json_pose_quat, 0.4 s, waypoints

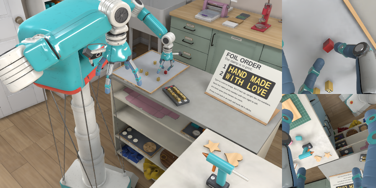R 380 -300 524, 0 0 -100, 0 100 0, 126, tips 0 -73 123, 72 0 123, 0 72 123, -72 0 123. L 307 556 51, 0 -2 -100, 96 -27 0, 26, tips 0 20 123, 96 0 109, 0 -20 123, -96 0 109. Base. Camera 699 -923 990, -29 74 -61, 93 36 1
{"right": {"position": [0.380, -0.300, 0.524], "rotation": [0.001, -0.001, -1.000, 0.000], "gripper": 0.126, "thumb": [0.000, -0.073, 0.123], "index": [0.072, 0.000, 0.123], "middle": [0.000, 0.072, 0.123], "ring": [-0.072, 0.000, 0.123]}, "left": {"position": [0.307, 0.556, 0.051], "rotation": [0.008, 0.798, 0.602, -0.008], "gripper": 0.026, "thumb": [0.000, 0.020, 0.123], "index": [0.096, 0.000, 0.109], "middle": [0.000, -0.020, 0.123], "ring": [-0.096, 0.000, 0.109]}, "base": [0.000, 0.000, 0.000]}

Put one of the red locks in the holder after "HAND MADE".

{"right": {"position": [0.381, -0.300, 0.524]}, "left": {"position": [0.307, 0.558, 0.034], "gripper": 0.027, "index": [0.096, 0.000, 0.110], "ring": [-0.096, 0.000, 0.110]}}
